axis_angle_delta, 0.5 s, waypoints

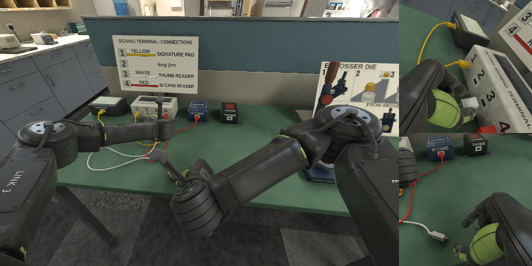R 382 79 59, 32 51 -80, 85 -53 0, 16, tips 15 25 124, 15 69 126, 6 44 74, -10 40 66, -22 39 59. L 712 282 36, 90 2 -44, 3 -100 3, 5, tips 12 -31 125, 16 -57 127, 7 -45 64, -10 -43 57, -21 -41 52. Base. Head 5 39. Camera 108 9 452, 77 7 -63, 9 -100 0

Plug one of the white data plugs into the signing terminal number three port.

right position: 0.0 0.0 0.0; gripper: 1.6; thumb: 0.0 -0.1 0.0; index: 0.0 0.0 0.0; middle: 0.0 0.0 0.0; ring: 0.0 0.0 0.0; little: 0.0 0.0 0.0
left position: 0.1 0.0 0.3; rotation: -0.03 1.00 0.05 11.2; gripper: 0.0; thumb: 0.3 -1.2 -0.3; index: 0.2 1.3 -0.4; middle: 0.0 0.0 -0.1; ring: 0.0 0.0 -0.1; little: 0.0 0.0 0.0
base: 0.0 0.0 0.0
head: -0.1 0.0
